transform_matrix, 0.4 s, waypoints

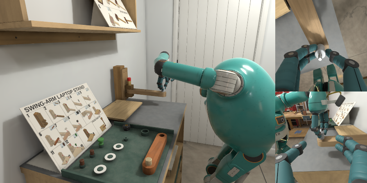R 488 -228 176, -12 98 -17, 99 12 0, 70, tips 0 -44 145, 12 42 147, -12 43 147. L 473 -107 144, 2 1 -100, -34 -94 -1, 18, tips 0 18 146, 12 -17 147, -12 -17 148. Base. Camera 39 1124 510, 45 -85 -29, -89 -46 -3
right matrix: -0.016 0.992 -0.122 0.488 0.165 0.123 0.979 -0.228 0.986 -0.004 -0.166 0.176; gripper: 0.070; thumb: 0.000 -0.044 0.145; index: 0.012 0.042 0.147; middle: -0.012 0.043 0.147
left matrix: 0.941 -0.339 0.021 0.473 -0.339 -0.941 0.005 -0.107 0.018 -0.012 -1.000 0.144; gripper: 0.018; thumb: 0.000 0.018 0.146; index: 0.012 -0.017 0.147; middle: -0.012 -0.017 0.148
base: 0.000 0.000 0.000

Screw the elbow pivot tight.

right matrix: -0.017 0.992 -0.121 0.488 0.165 0.123 0.979 -0.229 0.986 -0.003 -0.166 0.177; index: 0.012 0.043 0.147; middle: -0.012 0.043 0.146
left matrix: 0.999 -0.044 0.020 0.474 -0.045 -0.999 0.004 -0.108 0.020 -0.005 -1.000 0.144; gripper: 0.001; thumb: 0.000 0.009 0.140; index: 0.012 -0.011 0.144; middle: -0.012 -0.010 0.144
